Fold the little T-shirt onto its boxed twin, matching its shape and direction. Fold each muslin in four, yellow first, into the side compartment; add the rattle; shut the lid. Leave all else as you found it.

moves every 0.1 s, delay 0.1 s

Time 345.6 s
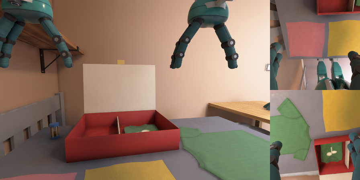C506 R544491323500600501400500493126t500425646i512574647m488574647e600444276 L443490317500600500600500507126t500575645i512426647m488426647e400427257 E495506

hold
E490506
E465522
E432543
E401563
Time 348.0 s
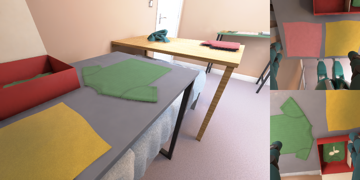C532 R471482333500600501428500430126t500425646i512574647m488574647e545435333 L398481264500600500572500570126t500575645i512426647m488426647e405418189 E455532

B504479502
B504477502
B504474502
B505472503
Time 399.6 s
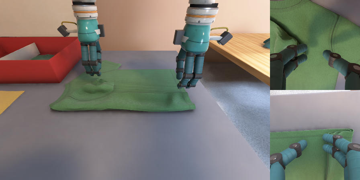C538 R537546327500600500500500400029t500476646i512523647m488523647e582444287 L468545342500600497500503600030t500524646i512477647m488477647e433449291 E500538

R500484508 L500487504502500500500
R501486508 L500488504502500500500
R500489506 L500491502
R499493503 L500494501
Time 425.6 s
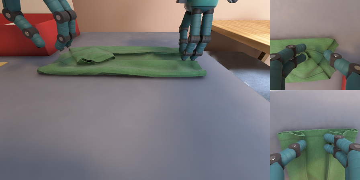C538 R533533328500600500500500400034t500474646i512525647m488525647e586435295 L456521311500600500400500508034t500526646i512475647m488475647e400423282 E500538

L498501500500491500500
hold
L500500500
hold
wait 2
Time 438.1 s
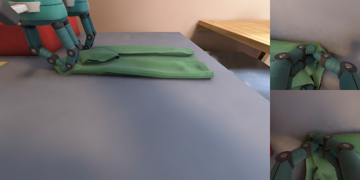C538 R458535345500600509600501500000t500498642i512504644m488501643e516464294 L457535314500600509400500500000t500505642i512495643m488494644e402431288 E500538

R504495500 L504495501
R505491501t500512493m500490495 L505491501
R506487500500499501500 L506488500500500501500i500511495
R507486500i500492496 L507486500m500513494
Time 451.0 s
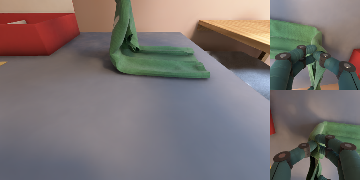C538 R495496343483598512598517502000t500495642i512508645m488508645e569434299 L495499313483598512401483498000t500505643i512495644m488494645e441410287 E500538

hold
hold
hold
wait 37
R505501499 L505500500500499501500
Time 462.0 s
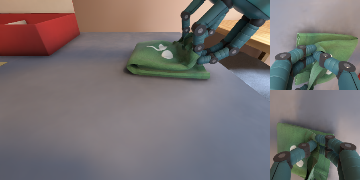C538 R538528341460590515591541499000t500495643i512508645m488508645e612453282 L532528311459590515409459501000t500504643i512495644m488494645e495441280 E500538

R504506498498502501500 L501505499498503501500
R503504499498502500500t500516491 L501503499498502500500
R503502499499502498500t500511494i500489495m500489495 L501501499499502498500t500489494i500509496m500510495
R502500500499501496500t500499500i500498499m500498499 L501500499499501496500t500501500i500499500m500500499
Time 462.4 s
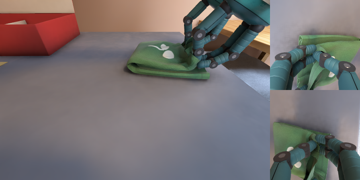C538 R539530340460590514591541495000t500495643i512508645m488508645e613453282 L533530310460590514409459505000t500504643i512495644m488494645e495441280 E500538

R501500500499501495500t500492503i500504501m500504501 L501500500499500496500t500509502i500493502m500494501
R501500500499501495500t500489503i500507501m500507501 L502500500499501496500t500511503i500492502m500492502
R502499500500500496500t500489503i500508501m500509501e495492503 L502499500499501495500t500513503i500490502m500490502
R502499499500500496500m500506501e495493503 L502499500500501495500t500507501i500494501m500494501
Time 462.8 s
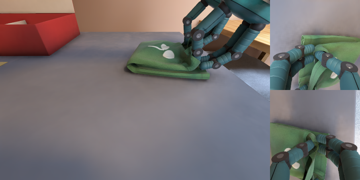C538 R540530340467593513594535493012t500485645i512514646m488513646e611451284 L534530310467593513406466507010t500514645i512487646m488487647e492439282 E500538

R501499499499501495500t500496500i500504500m500505500 L501499500500500495500t500505500i500495500m500495500
R501500500499501495500t500497500i500504500m500504500 L501499500499500495500i500496500m500497500
R501500500500501495500t500497500i500504500m500504500 L501500500499501496500t500503500i500496500m500496500
R502499500500501495500t500497500i500504500m500504500 L502500500499501496500t500504500i500496500m500496500
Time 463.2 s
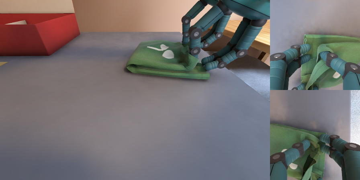C538 R541530340473596513596528492021t500480646i512519647m488519647e609449285 L534530310473595513404472508020t500519645i512482647m488482647e489437283 E500538

R502499500499500495500t500496500i500504500m500504500 L502499499499501495500t500504500i500496500m500495500
R502500500499500495500 L501499499499500495500
R501500500499501496500t500496500i500504500m500504500 L501499500500500495500t500504500i500495500m500495500
R502499499499501496500 L502500500500501496500m500497500
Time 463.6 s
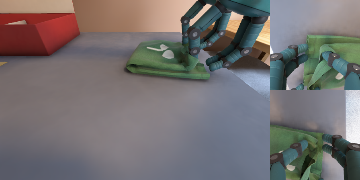C538 R542530340480597512597522491028t500477646i512522647m488522647e606448287 L535529310479597512403478509028t500523645i512478647m488478647e486434285 E500538

R504499499500500496500 L505500500499501497500
R507500499500500497500 L508500500499500497500i500499500
R509501499500500497500 L510500499500500497500
R510500499499500497500 L511500498500500497500
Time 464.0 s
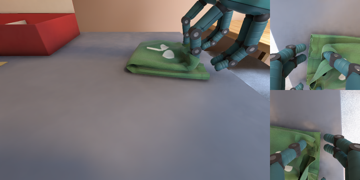C538 R544530339484598512598517490033t500474646i512525647m488525647e606447286 L538529310484598512402483510033t500526645i512475647m488475647e486435285 E500538

R511499498499501497500 L512500498500500497500
R511500499500501496500 L513500498499501496500
R511500499500500496500 L514500498499501495500
R511500499500500495500 L513500499500500495500
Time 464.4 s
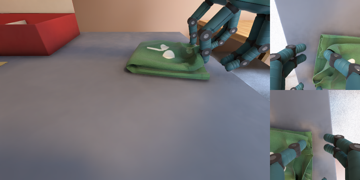C538 R549530339490599512599512489033t500474646i512525647m488525647e607447285 L543529309489599511401488511033t500526645i512475647m488475647e487436285 E500538

R512500498499501495500 L512500499500500496500
R511500498499501495500 L511500498500501496500
R510500499499500495500 L509501498499501495500
R509499500500500496500 L507500499499500495500
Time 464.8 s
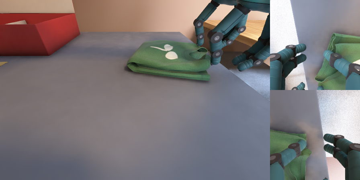C538 R554530338497599510599504488033t500474646i512525647m488525647e608446285 L549529308496599511401495512033t500526645i512475647m488475647e487437285 E500538

R508497500 L506498500500500497500
R508494500499500499500 L505495499
R507491500 L504492498
R506489500499500500500 L503490499
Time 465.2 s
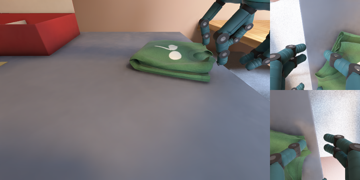C538 R558527338500600510599501489033t500474646i512525647m488525647e609445284 L551527308499599511401498512033t500526645i512475647m488475647e487436285 E500538

R505488500498500500500 L503488500
R504488500 L503487500
R504487501e500492497 L502486500
R503488501 L501487499
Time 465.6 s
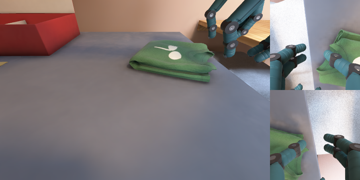C538 R560522338500600508599501488033t500474646i512525647m488525647e610442282 L552522308500599511401498512033t500526645i512475647m488475647e487434284 E500538

R502489501499500500500 L500489499
R502491501 L500491500
R501495501 L501494500
hold
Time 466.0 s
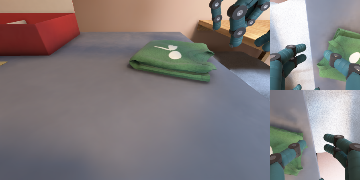C538 R561518339500600507599501488033t500474646i512525647m488525647e610441282 L553518308500599511401498512033t500526645i512475647m488475647e486432283 E500538

L500500500
hold
E502498
E518485
E548461
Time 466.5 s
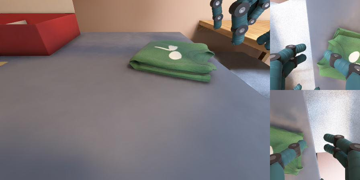C538 R561518338500600507599501488033t500474646i512525647m488525647e610441281 L553518307500599511401498512033t500526645i512475647m488475647e487432283 E501537

E582432
E611408
E625396
E622399
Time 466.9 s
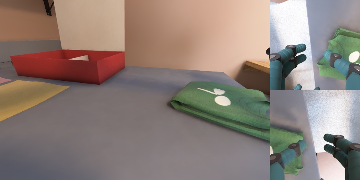C525 R590519316502600507592501461033t500474646i512525647m488525647e621442248 L574519289503599511408498539033t500526645i512475647m488475647e503433284 E528514

E602415
E568443
hold
hold
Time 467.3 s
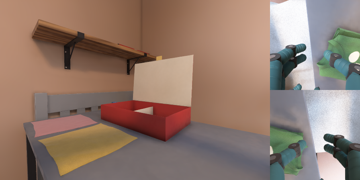C502 R623528268505600505565501424033t500474646i512525647m488525647e620451193 L596528250507599508436498576033t500526645i512475647m488475647e531442278 E545501

hold
hold
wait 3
E488507
E462523
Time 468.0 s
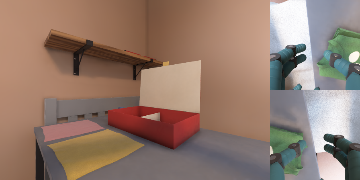C500 R625529262505600505561501421033t500474646i512525647m488525647e618452187 L597529246508599508439498580033t500526645i512475647m488475647e533443277 E545500

E428542
E399559
E386567
E392563
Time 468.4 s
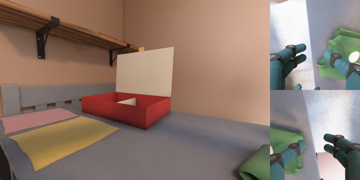C506 R612526279504600506574501432033t500474646i512525647m488525647e619449204 L588526258506599509427498568033t500526645i512475647m488475647e520440278 E528510

E418548
E451528
hold
hold
